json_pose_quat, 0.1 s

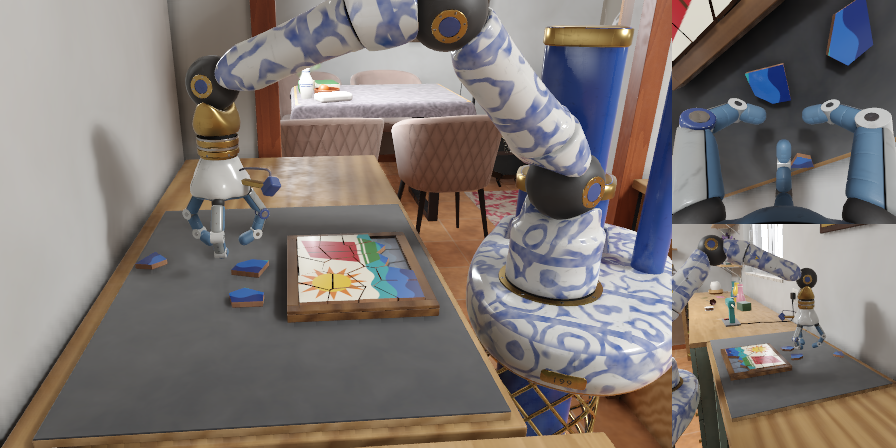R 283 -469 51, 0 -1 -100, 83 -56 0, 44, tips 0 -30 132, 26 15 133, -26 15 132. Base. Camera 941 0 407, -85 -37 -37, -39 92 0
{"arm": {"position": [0.283, -0.469, 0.051], "rotation": [0.004, 0.883, 0.469, -0.004], "gripper": 0.044, "thumb": [0.000, -0.030, 0.132], "index": [0.026, 0.015, 0.133], "middle": [-0.026, 0.015, 0.132]}, "base": [0.000, 0.000, 0.000]}

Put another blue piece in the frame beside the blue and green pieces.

{"arm": {"position": [0.296, -0.530, 0.047], "rotation": [0.015, 0.904, 0.426, 0.000], "index": [0.025, 0.015, 0.133]}}
